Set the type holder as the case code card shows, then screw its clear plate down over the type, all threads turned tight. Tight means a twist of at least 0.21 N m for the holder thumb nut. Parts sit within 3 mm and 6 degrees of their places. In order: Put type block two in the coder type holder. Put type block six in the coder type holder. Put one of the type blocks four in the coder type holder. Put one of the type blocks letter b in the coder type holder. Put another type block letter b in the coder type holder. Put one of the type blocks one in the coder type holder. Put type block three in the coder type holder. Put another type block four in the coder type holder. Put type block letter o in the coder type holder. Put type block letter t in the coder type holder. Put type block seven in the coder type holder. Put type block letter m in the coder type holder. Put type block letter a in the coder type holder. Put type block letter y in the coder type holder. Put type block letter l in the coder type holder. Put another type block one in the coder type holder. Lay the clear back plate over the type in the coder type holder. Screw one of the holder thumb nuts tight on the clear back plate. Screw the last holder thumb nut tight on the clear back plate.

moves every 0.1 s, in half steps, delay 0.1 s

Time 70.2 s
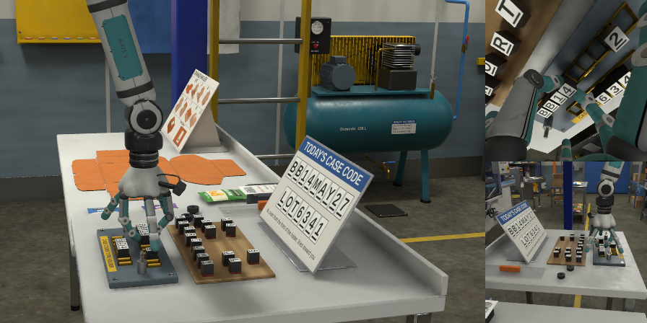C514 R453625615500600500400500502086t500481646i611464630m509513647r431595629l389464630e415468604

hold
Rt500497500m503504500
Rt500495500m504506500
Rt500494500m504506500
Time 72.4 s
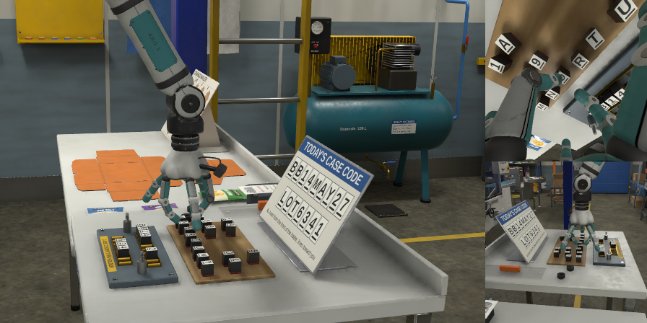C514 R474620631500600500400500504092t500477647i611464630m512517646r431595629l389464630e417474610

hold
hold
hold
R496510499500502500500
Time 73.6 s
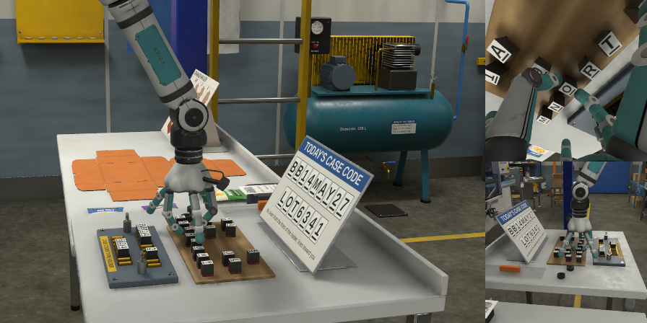C514 R475627632500600500400500505092t500477647i611464630m512517646r431595629l389464630e420480612

Rt500504500m497496501
hold
Rm498497500
Rt500502499m499498499
Rt500503499m498497498
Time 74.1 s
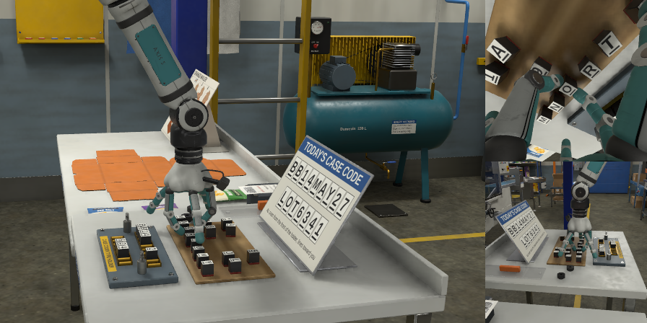C514 R475627632500600500400500505088t500480647i611464630m510515648r431595629l389464630e420480612

Rt500505498m497495497
Rt500505498m497494497
Rt500505498m497493497
Rm496492496
Rm496491496
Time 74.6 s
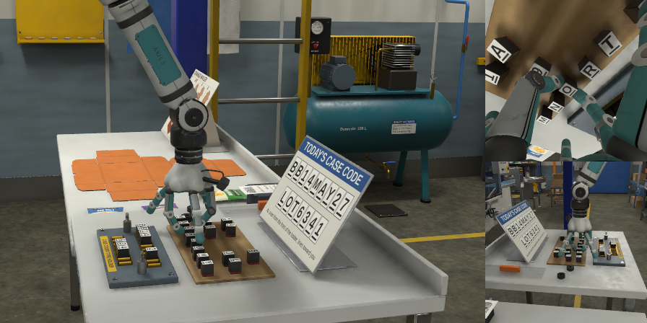C514 R475627632500600500400500505086t500482647i611464630m510514647r431595629l389464630e420480612

hold
hold
R499482497
R495466496
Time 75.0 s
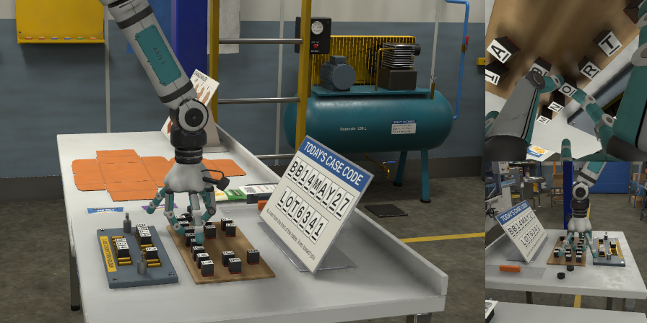C514 R475627632500600500400500505086t500481647i611464630m509514647r431595629l389464630e420480612

R482454492
R464454483
R435468473
R411488463
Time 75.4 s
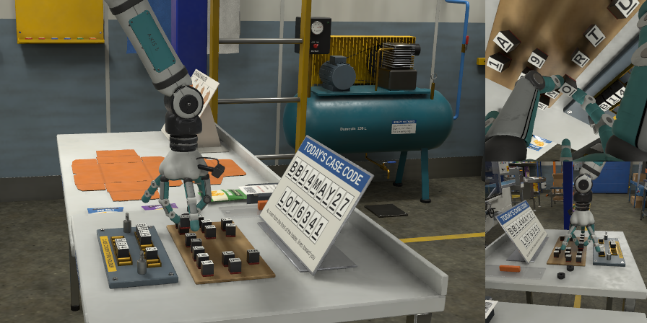C514 R471618630501600500400501505086t500481647i611464630m509514647r431595629l389464630e416472610

R400498459
R402498460
R413498464
R426500470
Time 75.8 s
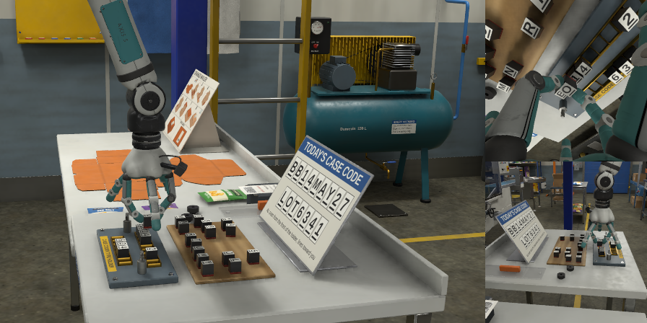C514 R451617622501600500400501505086t500481647i611464630m509514647r431595629l389464630e410462607

R445504477499498502500
R465506484
R482504492
hold
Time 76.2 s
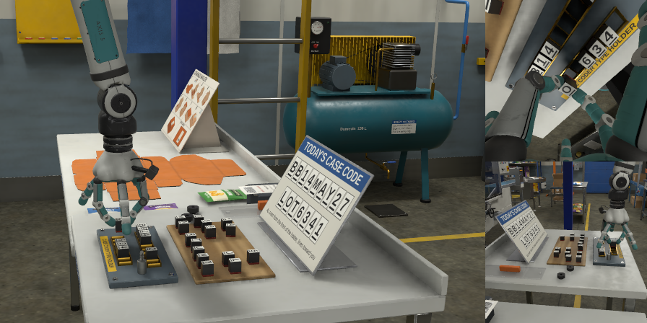C514 R439618618500600500400500504086t500481647i611464630m509514647r431595629l389464630e407459606

hold
hold
R499508496
R499518496500498500500
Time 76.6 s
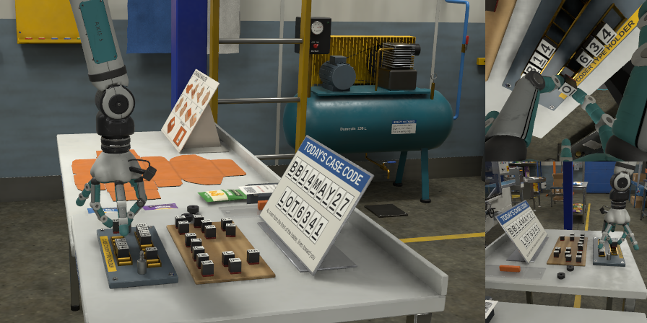C514 R439618617500600499400500504086t500481647i611464630m509514647r431595629l389464630e407459606

R501522496
R501518498
R499514497
R499510497
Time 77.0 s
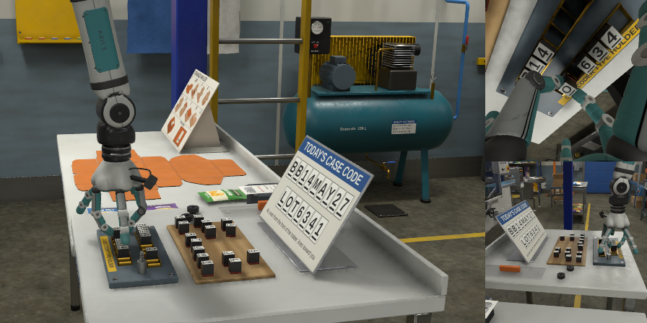C514 R439623617500600499400500504086t500481647i611464630m509514647r431595629l389464630e410462607

R499508497
R499506497
hold
R498500499
